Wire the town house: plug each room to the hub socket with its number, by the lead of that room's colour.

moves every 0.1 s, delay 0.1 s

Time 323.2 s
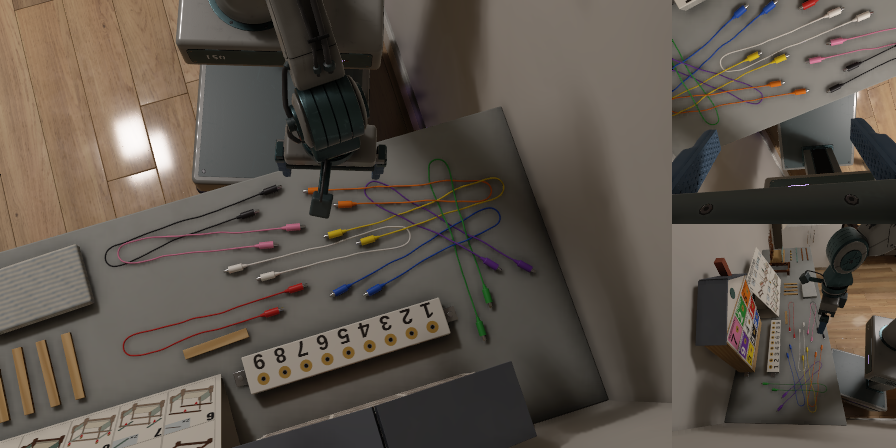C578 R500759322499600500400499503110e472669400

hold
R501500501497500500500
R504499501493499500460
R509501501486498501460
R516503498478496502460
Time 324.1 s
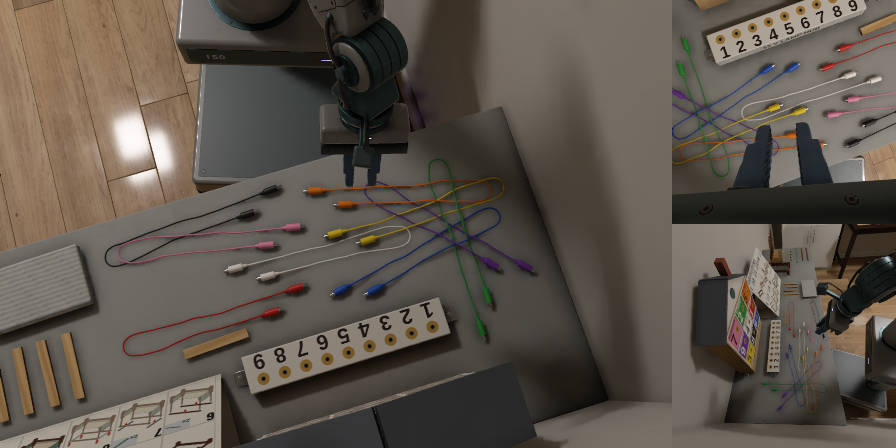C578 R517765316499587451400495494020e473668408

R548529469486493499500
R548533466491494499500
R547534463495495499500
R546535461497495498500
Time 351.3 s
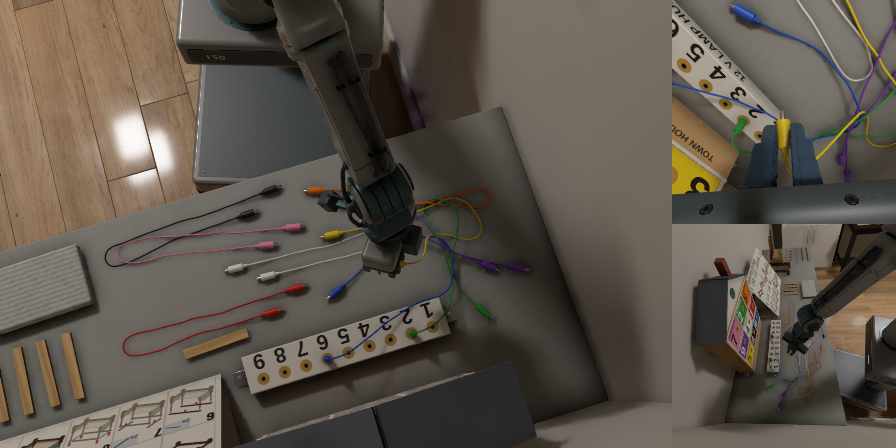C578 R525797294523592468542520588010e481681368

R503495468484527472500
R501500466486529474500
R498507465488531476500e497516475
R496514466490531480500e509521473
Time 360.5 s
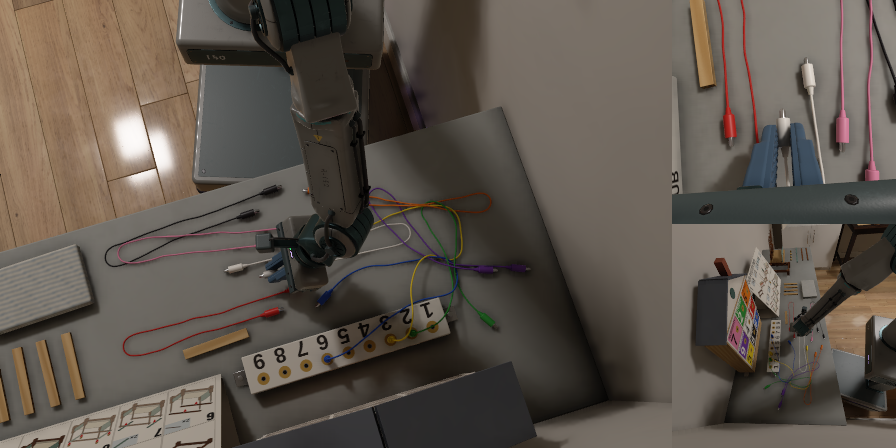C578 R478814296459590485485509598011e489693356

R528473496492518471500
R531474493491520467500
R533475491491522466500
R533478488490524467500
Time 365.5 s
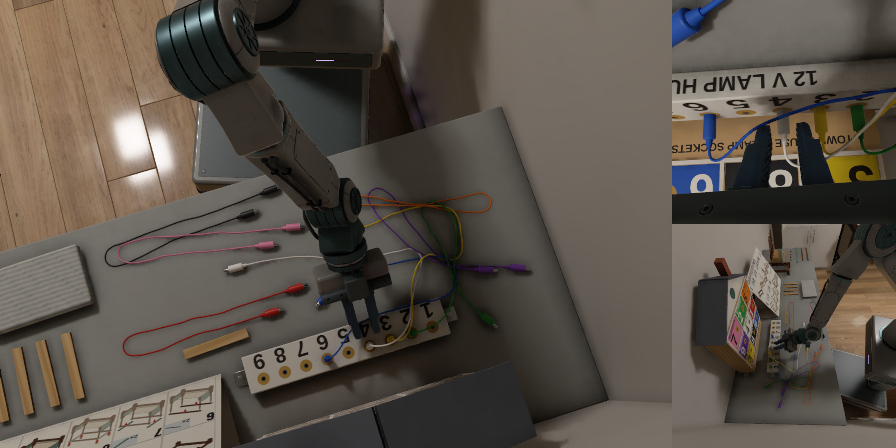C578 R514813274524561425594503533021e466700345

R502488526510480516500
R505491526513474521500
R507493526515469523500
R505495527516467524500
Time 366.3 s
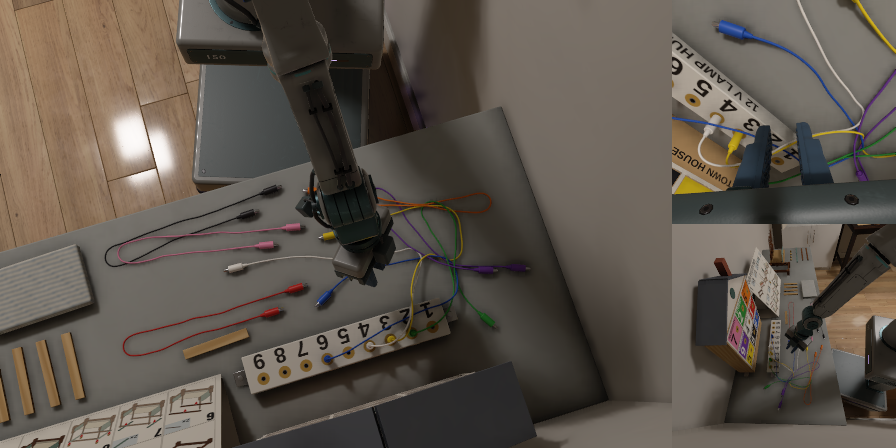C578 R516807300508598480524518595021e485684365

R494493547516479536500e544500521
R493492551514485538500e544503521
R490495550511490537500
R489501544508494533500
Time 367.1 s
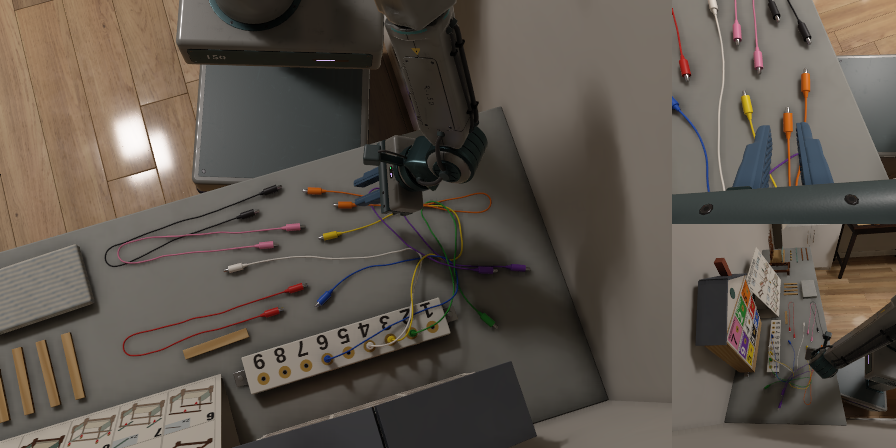C578 R510808328443582496494500600021e513690375

hold
R499503500
hold
hold
R499504500500501500495
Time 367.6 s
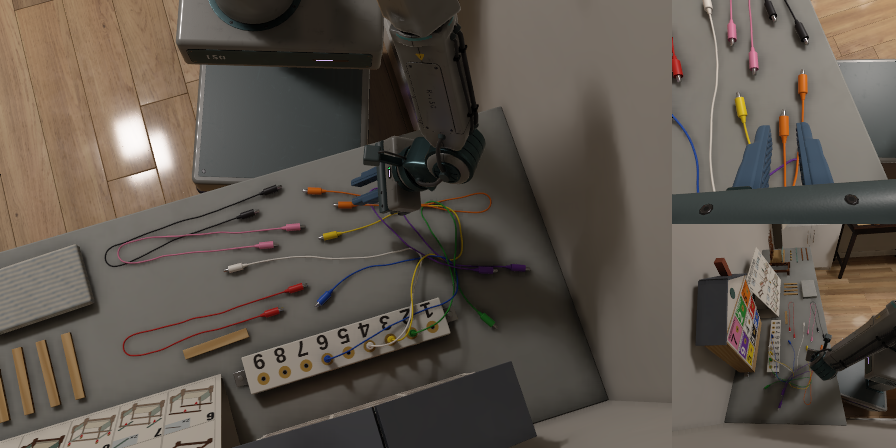C578 R509809328443582497495500600021e513691374

R497510500
R494518499500502500500
R492524498500503500500
R492527498500503500500
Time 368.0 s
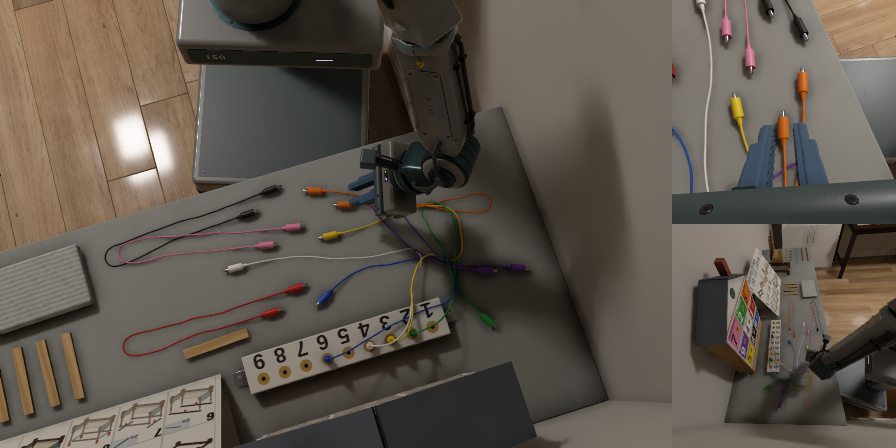C578 R507817327442582499498500600016e516694371

R493526498500502500500
R495521499
R497515499
R498509500
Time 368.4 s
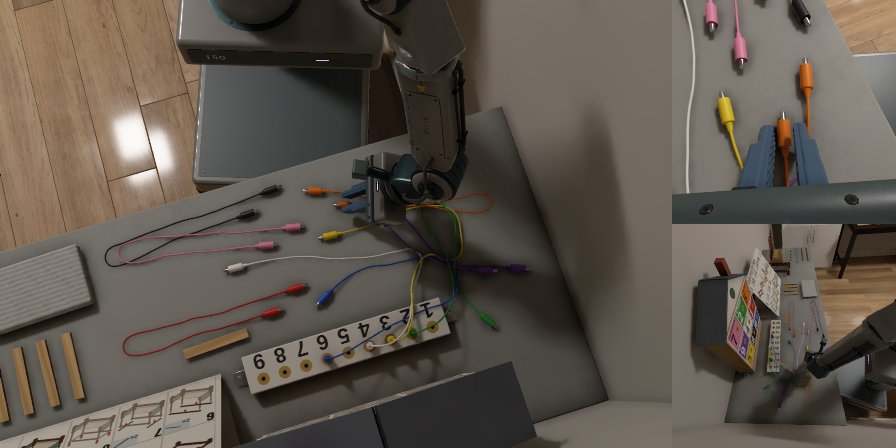C578 R505825327442582500499500600016e519700367

R499505500
R499502500500501500500
hold
R500500500
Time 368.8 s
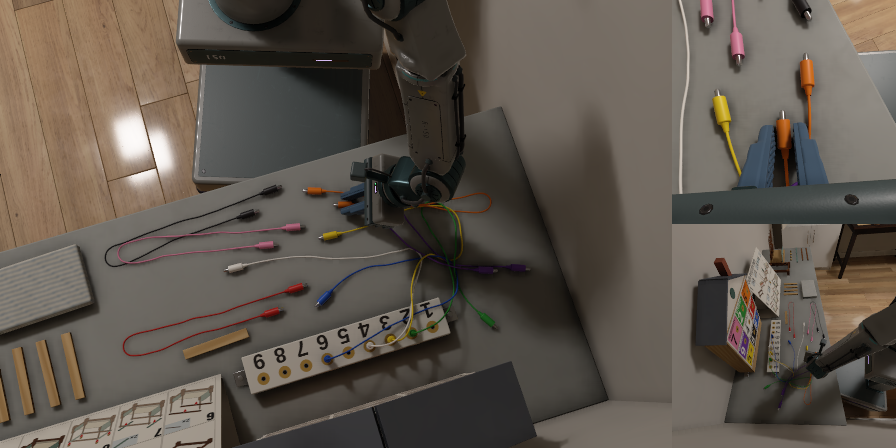C578 R505826327442582500500500600016e519701366

hold
R500500500500500500485
hold
hold
hold
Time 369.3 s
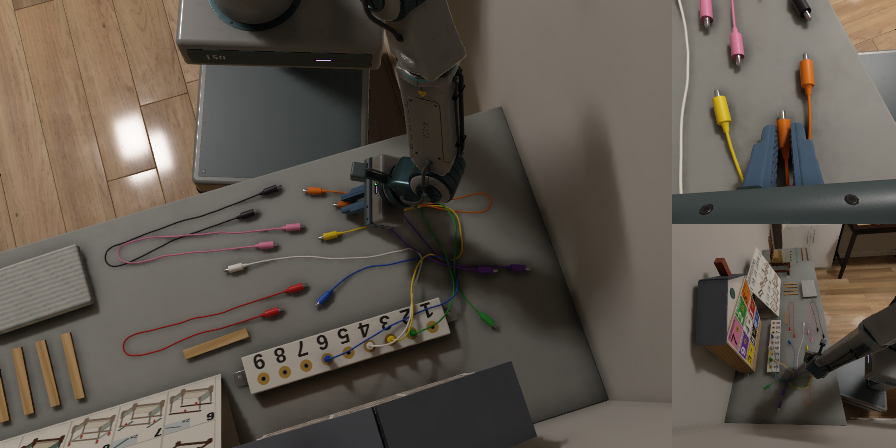C578 R505826327442582500500500600011e520701366

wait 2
R500496500
R500491500500500499500
R501483498499501497500
R502477495497504493500
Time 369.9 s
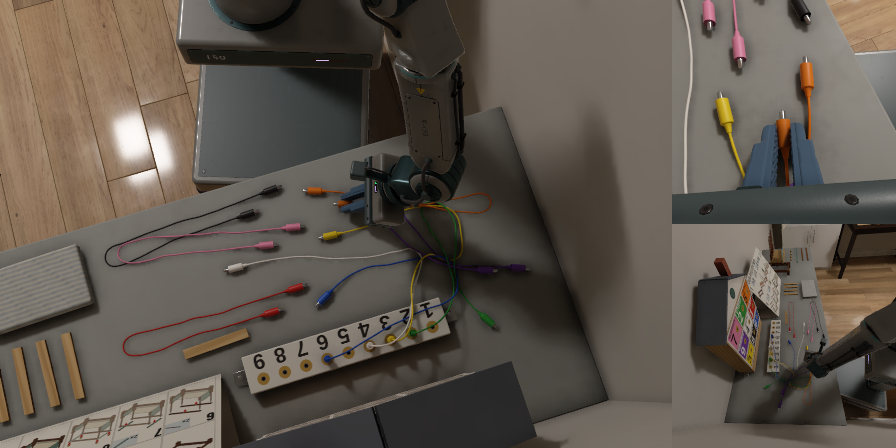C578 R505823327444583500501501600011e517698367

R505472490494508487500
R507470483491513480500
R509470475487517473500
R510472468484521469500
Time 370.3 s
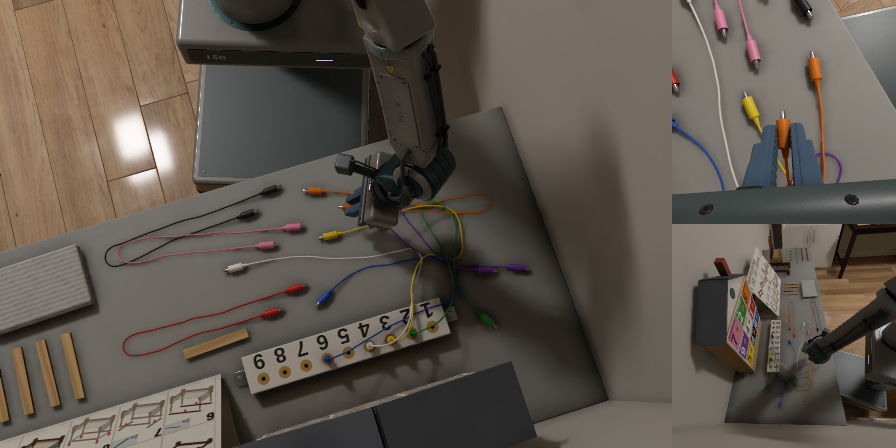C578 R508811320467594496519511598011e504686372

R510474463482522467500
R509477458481523466500
R507481454480523468500
R504484451479523470500
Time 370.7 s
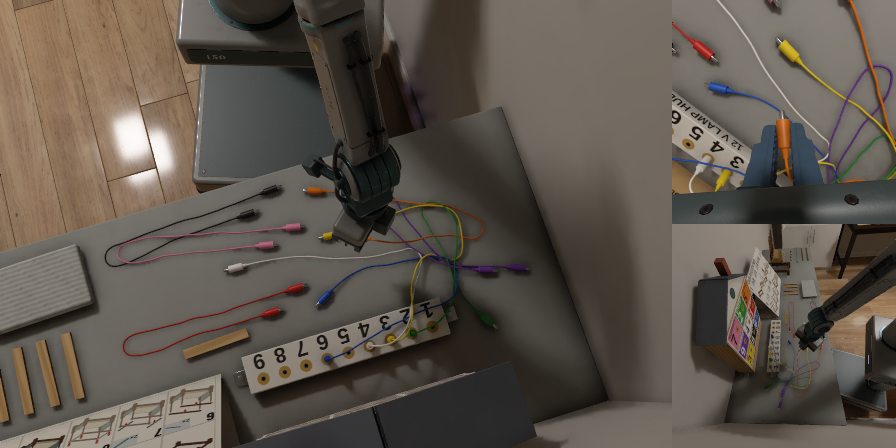C578 R512801301511595470560518578011e487679374

R502489448478523472500
R497493444478524474500
R494499440479524476500e462520461
R493506440480522478500e466530454
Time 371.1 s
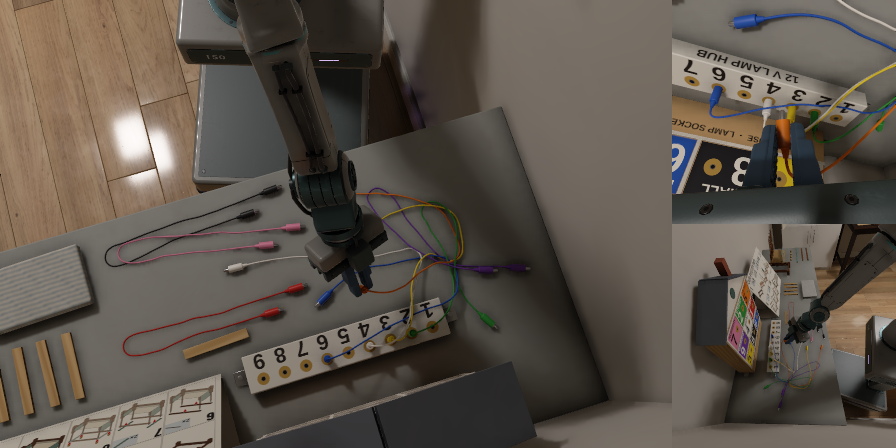C578 R510798281524577441585513551011e472683364

R494515447483518481500e471537452
R494523457487515486500e478540455
R496527472492509491500e486536463
R499527485496505495500e488531472
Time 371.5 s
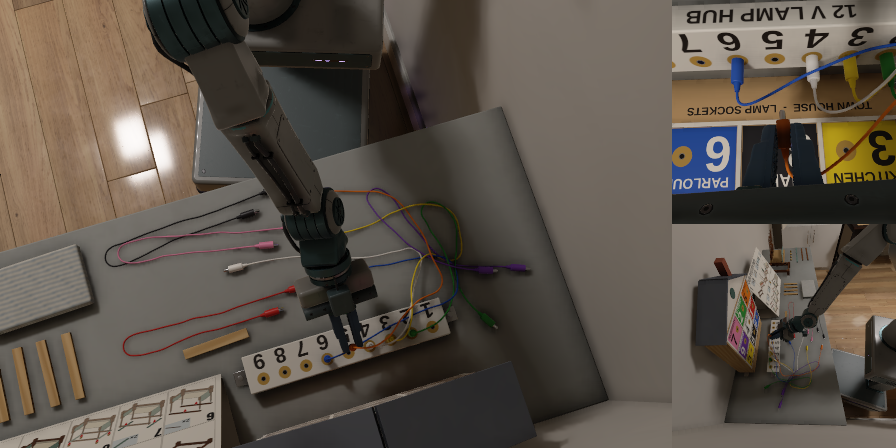C578 R507806263523559423595502530011e463697347

R500521494e489523481
R500515499e491515488
R500507503e495506495
R499503506e497501499
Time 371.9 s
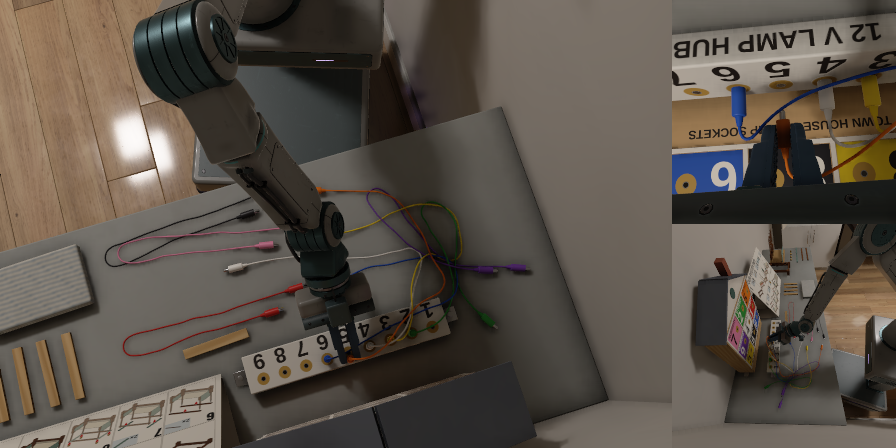C578 R507812262523557421596500528011e459704342

R498501507e498499502
R498500507e499499502
Re499499501
hold
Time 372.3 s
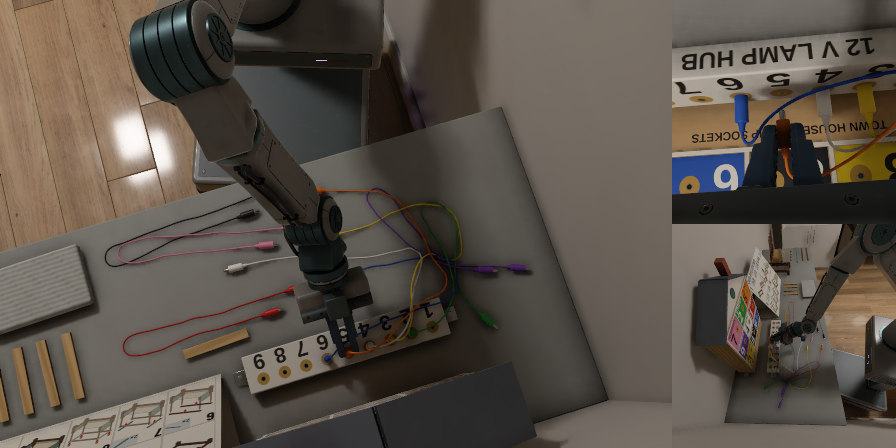C578 R506812264523557421596500528011e458703342

hold
hold
R500503501499500500500
R500506501
R500508500
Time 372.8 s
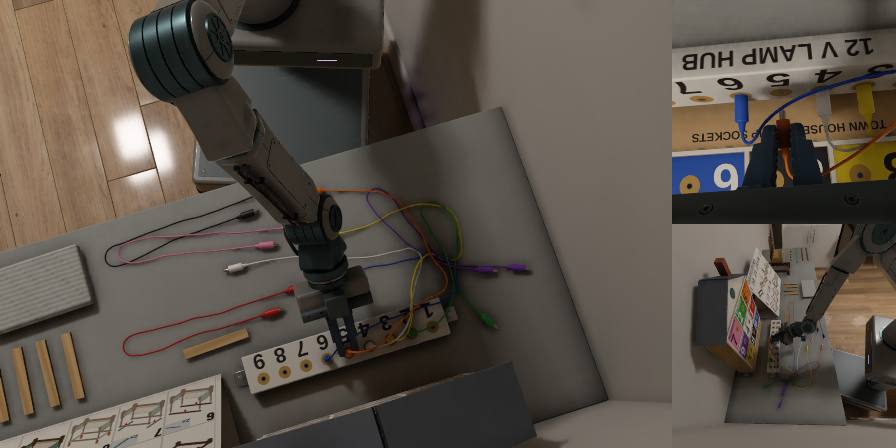C578 R506813264523557421596500528011e458704341

R500509500
R500511500
R500513500
R500514500
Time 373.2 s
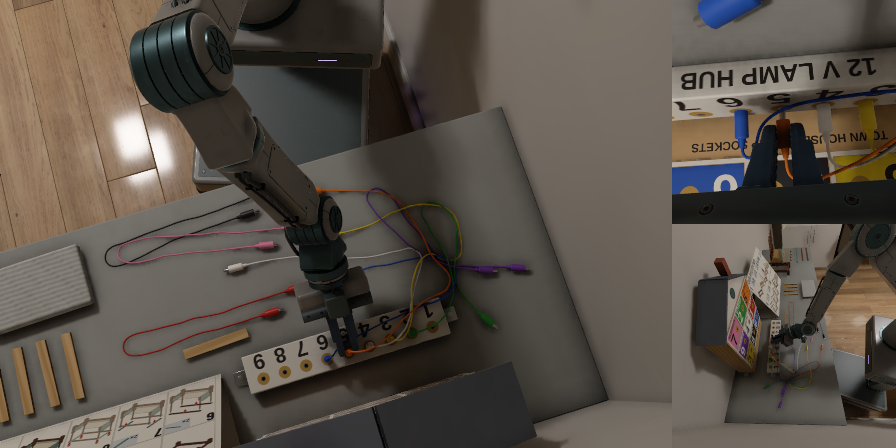C578 R507816264523556420596500528011e458708339

R500518501
R500518500
R500518500
R500510501
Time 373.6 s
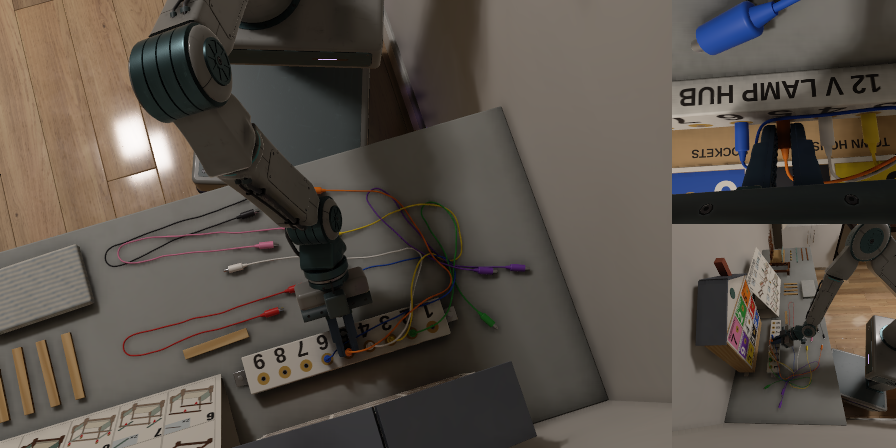C578 R506818264523554419596501528011e457711337

R500506500
R500502501
R500499500
R500498501
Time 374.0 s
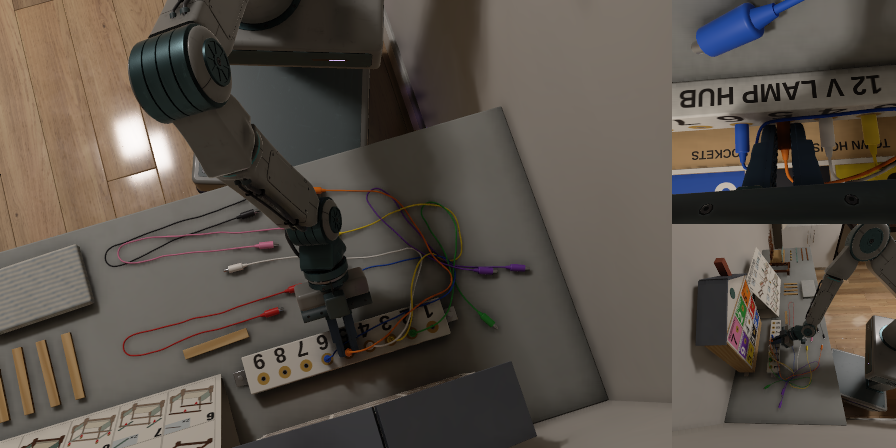C578 R506818264523556421596500528011e457709338

Re504495503
hold
hold
R500499501500500500510
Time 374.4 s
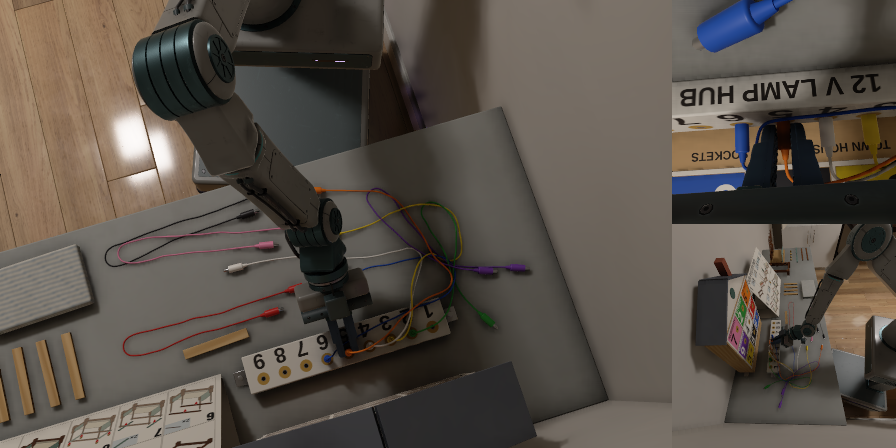C578 R506818264523557421596500528011e458708339

hold
R500500500
hold
hold
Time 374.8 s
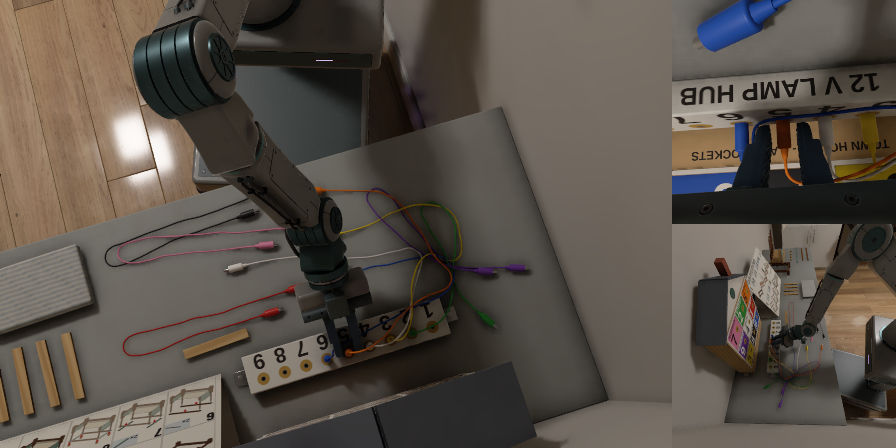C578 R506818264523557421596500528021e458708339

hold
R499498504
R498495508
R496490513500499500500
R494487516499497502500
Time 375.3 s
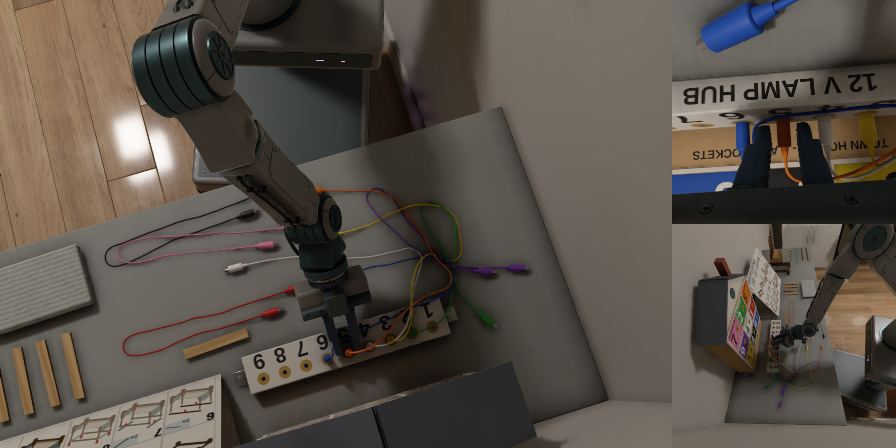C578 R506816267524557421596500529021e457706340

R491484517496493506500
R489483515492488510500
R488483509487482516500
R487485504484477521500
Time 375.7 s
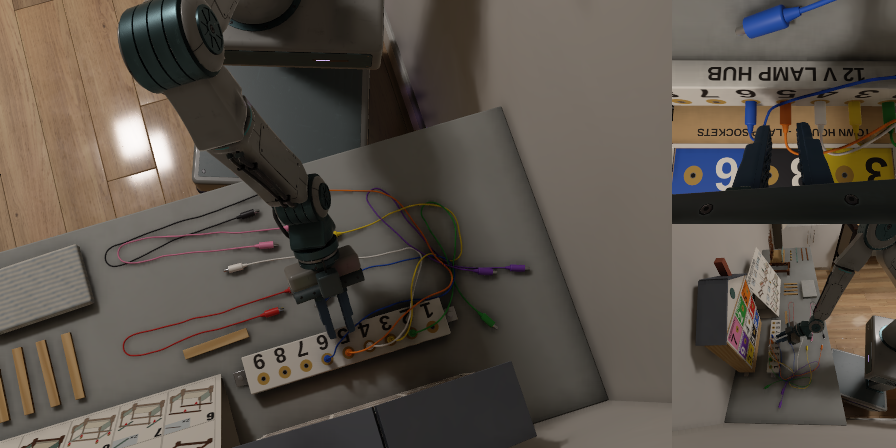C578 R502809273529552420589517543021e454700346

R488487501481474525500
R487488499478473526500e494497503
R487488498477473527500
R487489498476473527500
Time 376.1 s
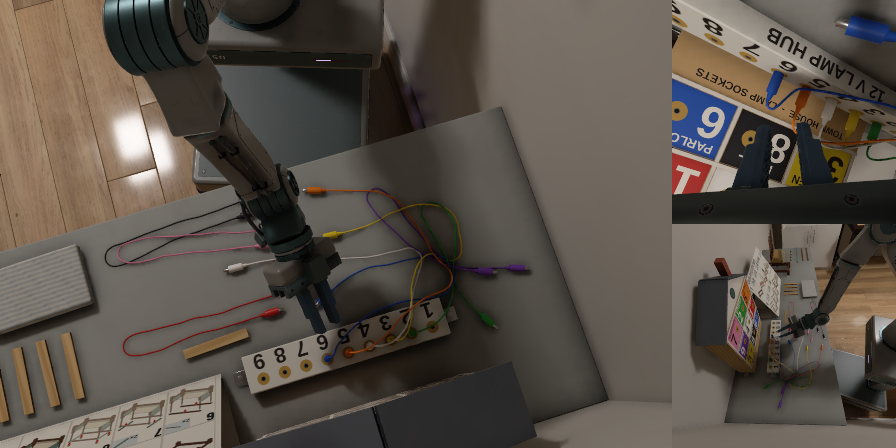C578 R497804273542541419554560559021e452698348

R487489499476473527500
R487490500475474526500
R487490500475474526500
R488492501475473526500
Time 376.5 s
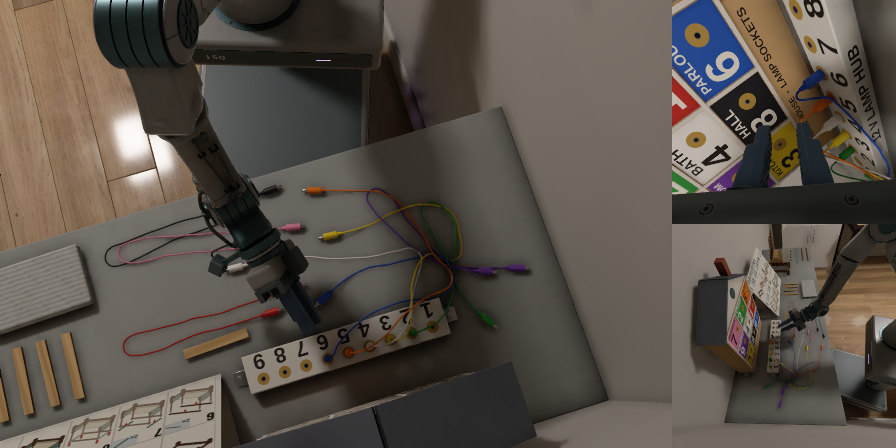C578 R491800273558533425505590543021e448699348

R487492501475472525500
R487493502475472524500
R487494502475471523500e497504498
R488495503475470522500
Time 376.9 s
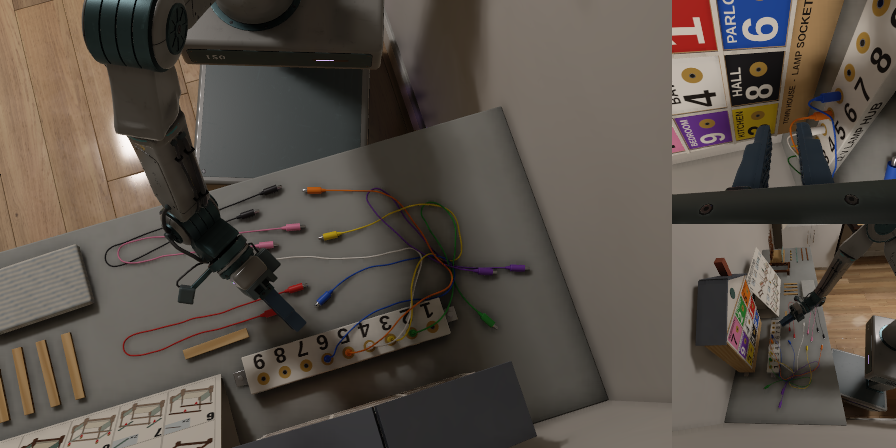C578 R486797273572531438466594508021e445699348

R489497503475470522500
R488498503475470521500
R488499504476468520500
R488500505476467520500
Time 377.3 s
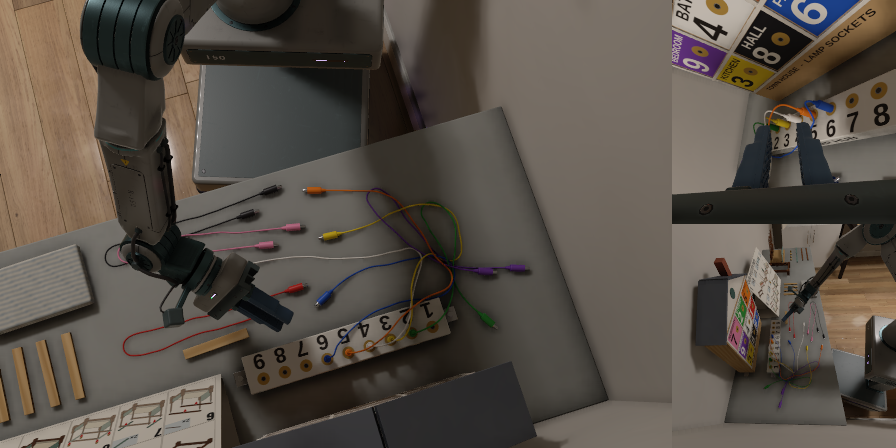C578 R482796275584537460447573457021e445702347

R488501505477467520500
R489502505477467520500
R488504504478467520500
R488506504480466520500
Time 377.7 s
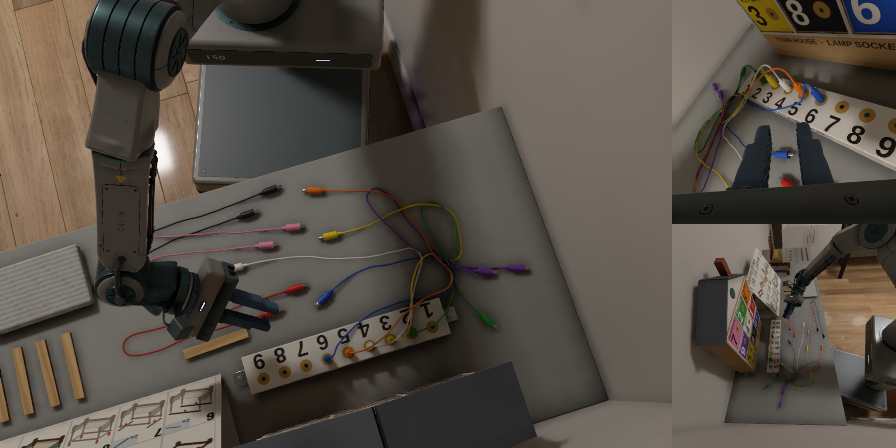C578 R477797277584552486462538415021e447704345

R487507505482465519500
R488508505483464518500
R490511504485467516500
R493515503488472514500
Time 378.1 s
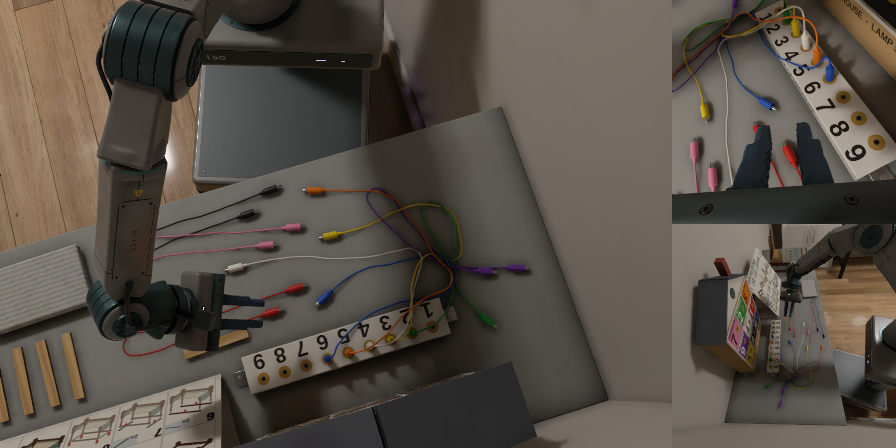C578 R471800279566574511509506401021e452705342

R496518503492479510500
R498519503496486507500
R500516502498493504500
R502512502
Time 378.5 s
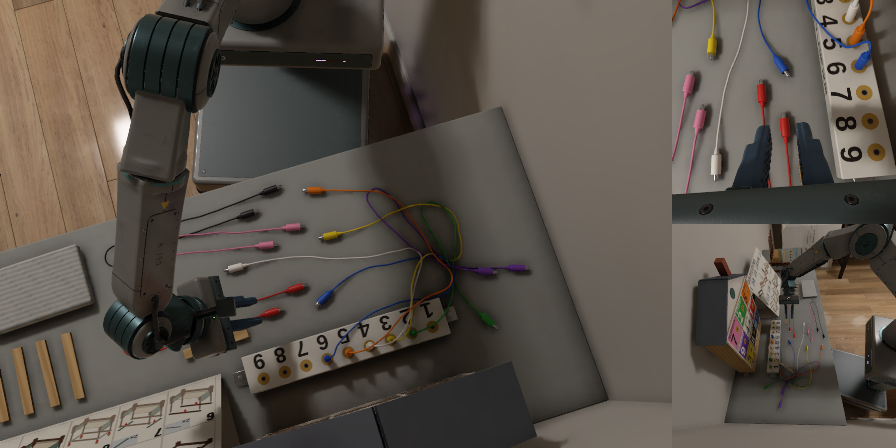C578 R470807280555582518530501405021e456708339

R502506501
hold
hold
R500500500
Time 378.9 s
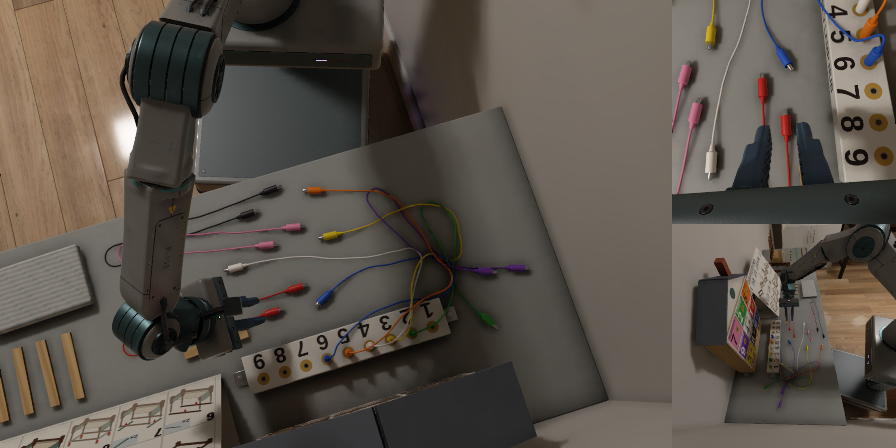C578 R470809280554582518531500405021e456709339

R500501500
R501505501
R503510501
R505518502500501500500
R506524502
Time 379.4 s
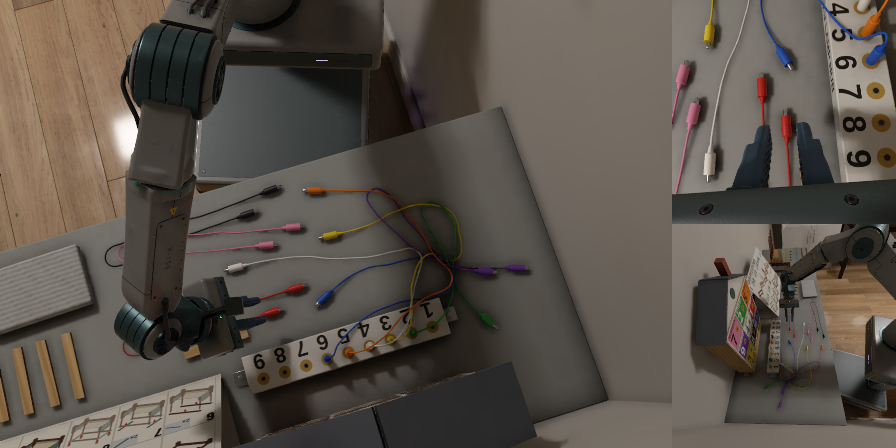C578 R471812280555582518531500405021e456710338

R507528503e498512492
R506526502
R504521502
R503515501
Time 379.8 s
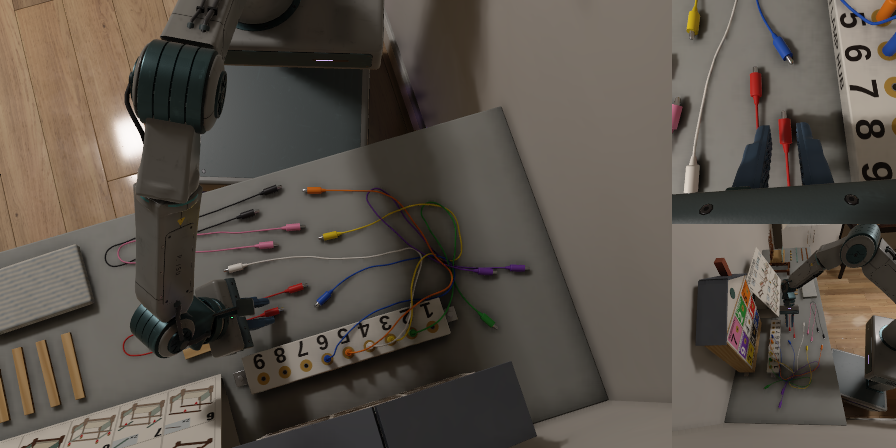C578 R474824282555582518530500405021e456715335

R502510501
R501506500
hold
hold
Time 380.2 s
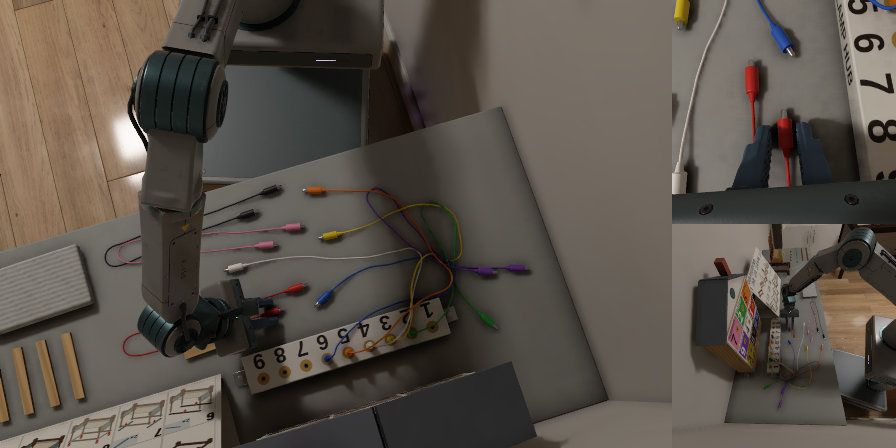C578 R474826282555582518530500405021e456717334

R500500500500500500479
hold
hold
hold
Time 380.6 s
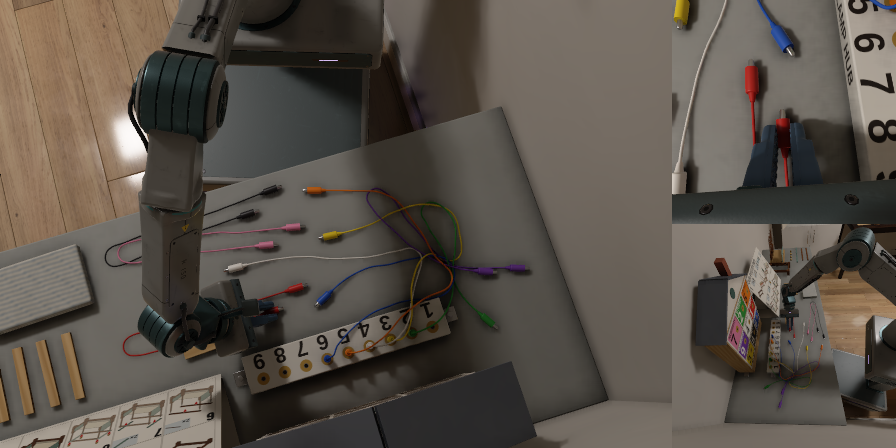C578 R474826282555582518530500405010e456717334

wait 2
R500497500
R501492500
R502484502498499500500
R503476505496497500500
R508467508491492499500
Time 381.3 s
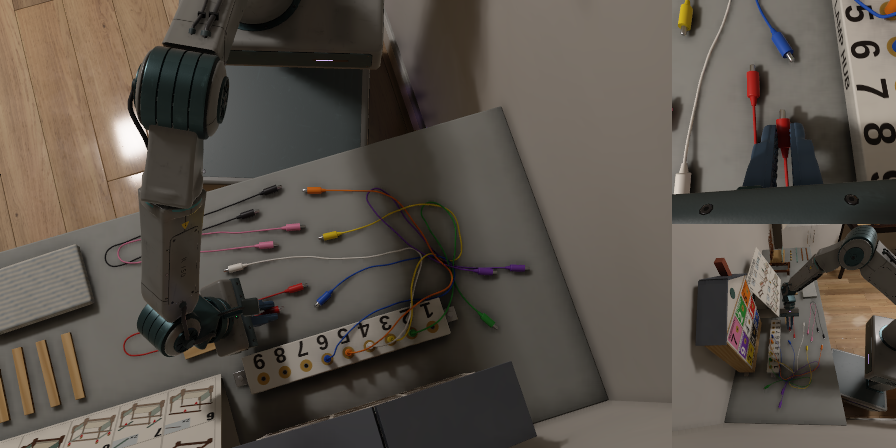C578 R475821283554582516532498405010e457712336

R515461511486486499500
R524460513480481501500
R531462513474477503500e509457538
R538468508470475506500
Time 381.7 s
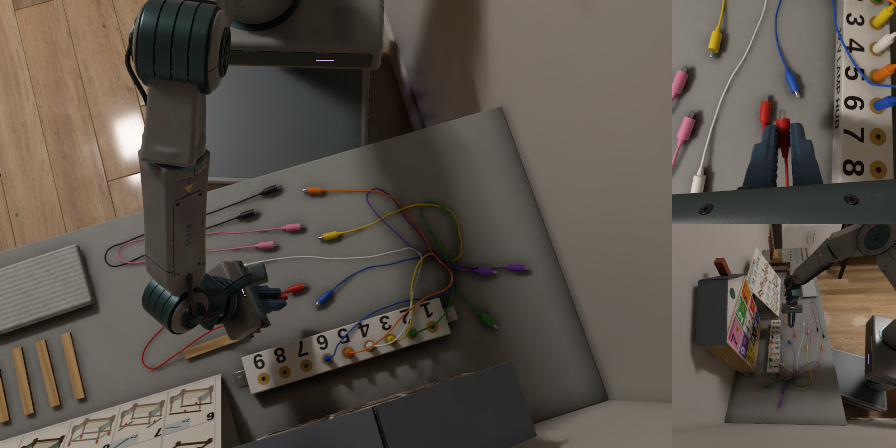C578 R484805287551586506554474420010e460695349

R541475504468475508500
R545483498467476510500
R546488494466478512500
R547493489466480514500
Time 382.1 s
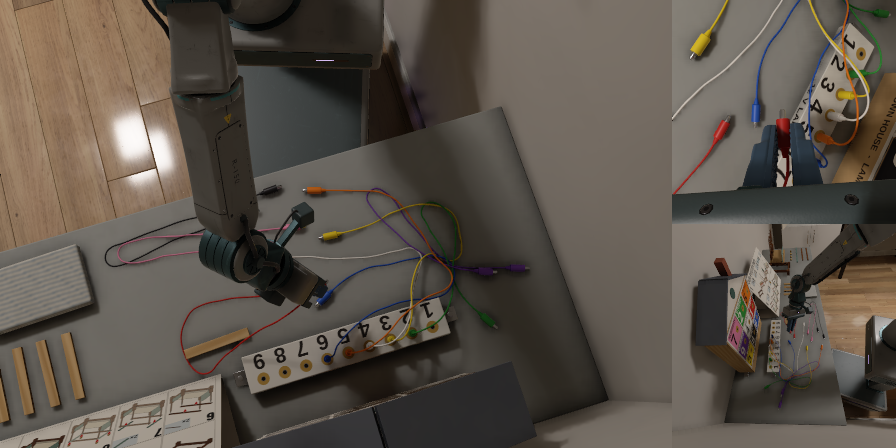C578 R502797287540589480581455461010e467684362

R549497486465481516500
R550501483465482517500
R550504481465484517500e519510488
R550507479466486517500e523518479
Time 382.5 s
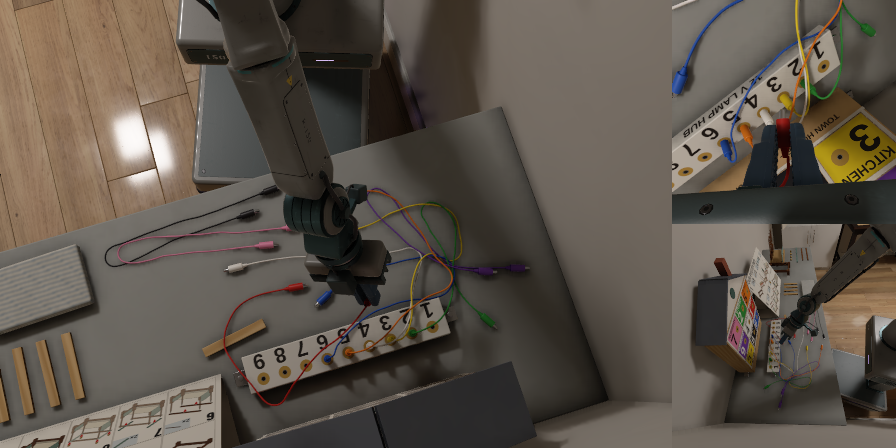C578 R522797280529580447595468505011e476684362

R548511480468488517500
R542517483473490514500
R533522486479493511500
R520525490487496507500
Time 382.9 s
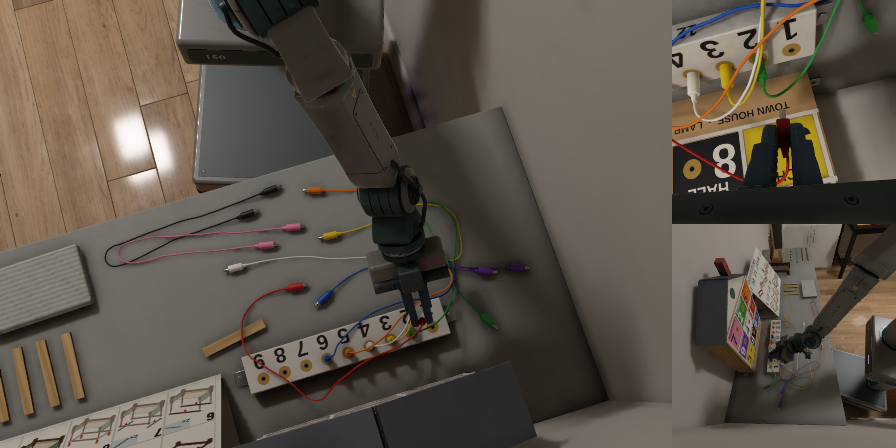C578 R538802274525562426596492526011e488695352

R510524494493498504500
R503518497
R501512499499500500500
R499506503
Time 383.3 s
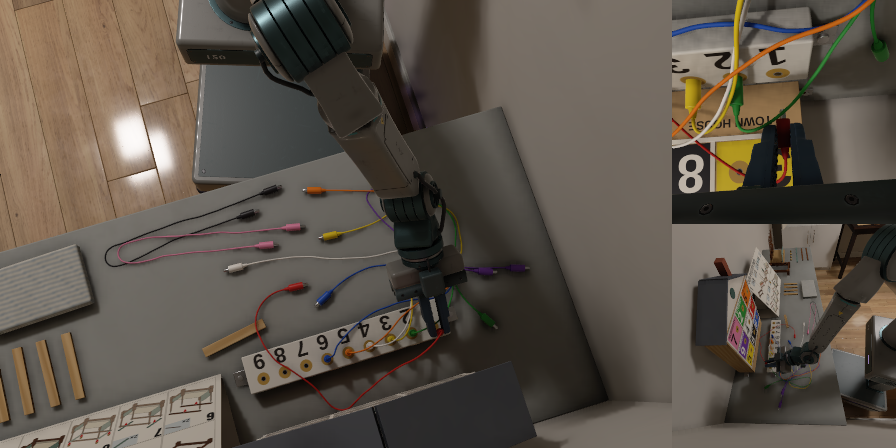C578 R542811271524556421596500529011e492703347

R498503506
R497500507
R498500506
R499500504
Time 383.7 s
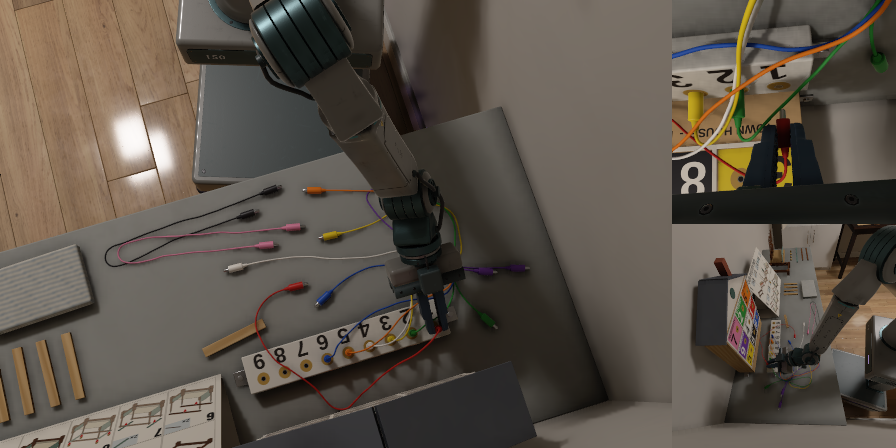C578 R541812274524556421596500529011e492702347

R499500502
hold
hold
hold
